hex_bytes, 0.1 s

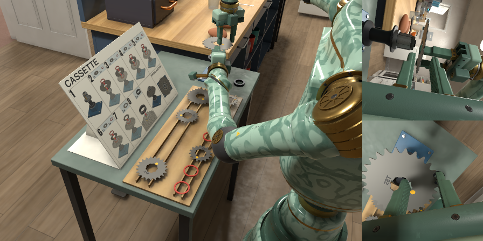R 180 573 1166, 1 100 0, 93 -1 38, 43. L 138 580 1075, 6 0 100, 0 -100 0, 24. Base. Camera 734, 1 64 77, 100 -1 0

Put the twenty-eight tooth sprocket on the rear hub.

800800800800800800A1E80D80186A800800800C7A800800800
